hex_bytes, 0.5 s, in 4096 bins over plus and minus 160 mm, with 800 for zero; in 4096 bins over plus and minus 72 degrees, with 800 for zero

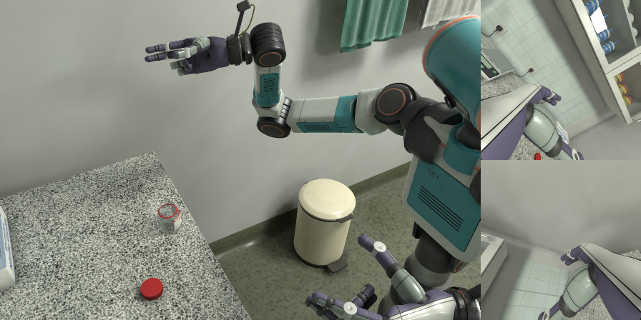R -159 400 794, -76 -13 -64, -64 34 69, 93, tips 15 -10 122, 24 103 119, 6 105 123, -9 31 78, -19 32 71. L 130 465 317, -73 -13 67, 68 -7 73, 93, tips 15 10 122, 24 -103 119, 6 -105 123, -9 -32 79, -19 -32 71. Camera 1717, 0 65 76, 100 1 0

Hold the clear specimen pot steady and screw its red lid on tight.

56C682AEB8EF63A71B0008008008008008008008008008008008008008008008008098067FA800800800000800800800800800800800800800800800800800800800
